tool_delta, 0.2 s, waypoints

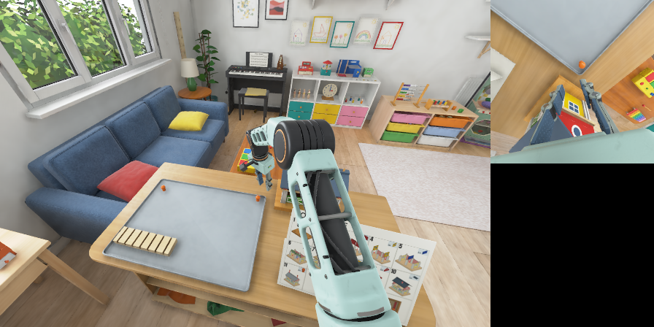R 90 649 646, 16 98 12, -66 2 75, 39. Base. Camera 810, 0 63 77, 100 0 0

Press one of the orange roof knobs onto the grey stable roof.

R508531538497500492500 B500500500
